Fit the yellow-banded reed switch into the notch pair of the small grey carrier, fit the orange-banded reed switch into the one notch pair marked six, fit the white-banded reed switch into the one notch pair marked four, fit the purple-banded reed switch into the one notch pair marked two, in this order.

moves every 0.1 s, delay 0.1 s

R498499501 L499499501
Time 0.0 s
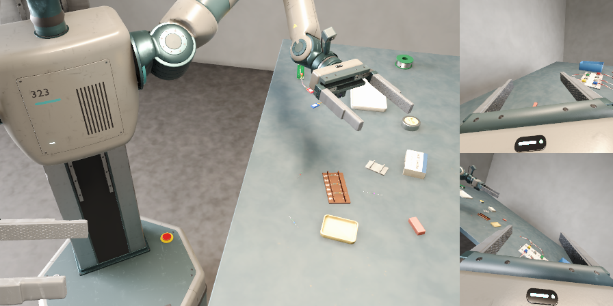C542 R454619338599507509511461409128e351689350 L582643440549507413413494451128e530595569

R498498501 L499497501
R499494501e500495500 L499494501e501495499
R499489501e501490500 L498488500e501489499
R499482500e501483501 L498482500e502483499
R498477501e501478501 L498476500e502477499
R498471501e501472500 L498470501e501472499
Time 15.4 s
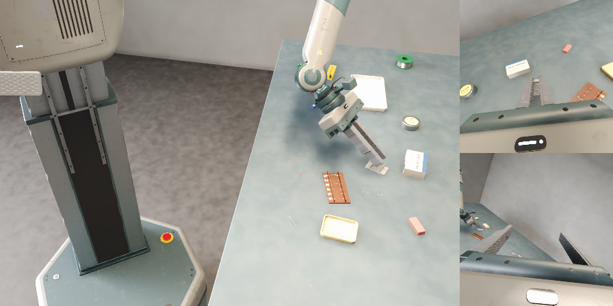C542 R454559339599507509511461409128e351629350 L594691459566561456445500417014e565579534

L462481484500478500500
L459488483501476500500
L458494483501476500500e499564469
L459503483501476500500
L460509483500477500500
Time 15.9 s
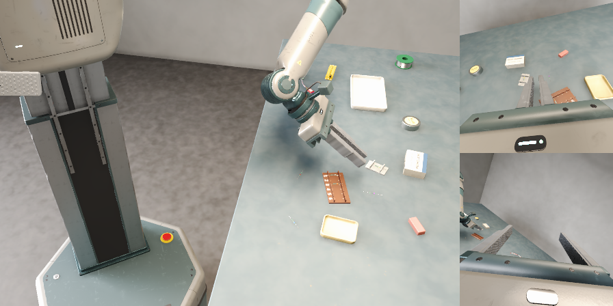C542 R454559338599507509511461409128e351629350 L579685452576562478472500404014e566594528

L464512485500480500500
L468511488500483499500
L476508491501487499500
L483506494500491499500
L491503497500495500500
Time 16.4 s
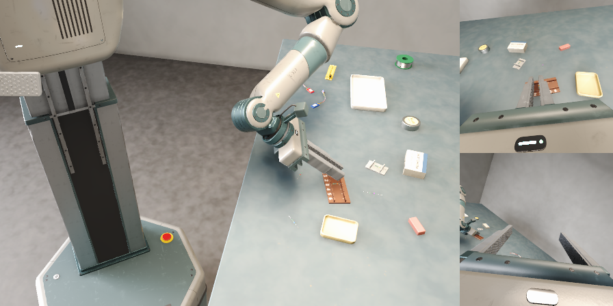C542 R454559338599507509511461409128e351629350 L566690447579562498497500400014e562619513

hold
L498500500500499500500
hold
hold
hold
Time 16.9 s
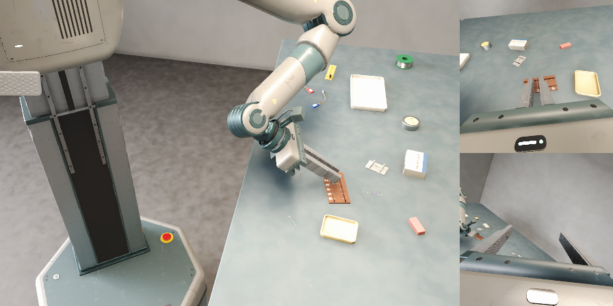C542 R454559338599507509511461409128e351629350 L565691446579562500500500400014e560623510

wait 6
L503502501
L506506501
L507509502
L505510501
L502509501
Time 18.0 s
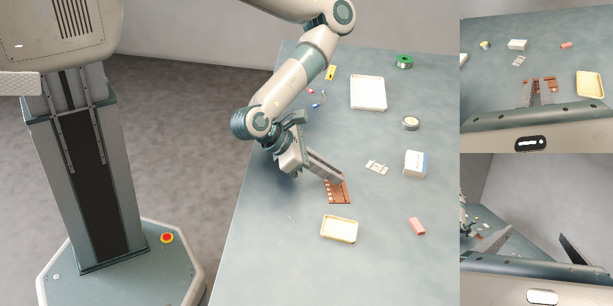C542 R454559338599507509511461409128e351629350 L567693446579562501500500400014e560623510

L500508501
hold
L499502500
hold
hold
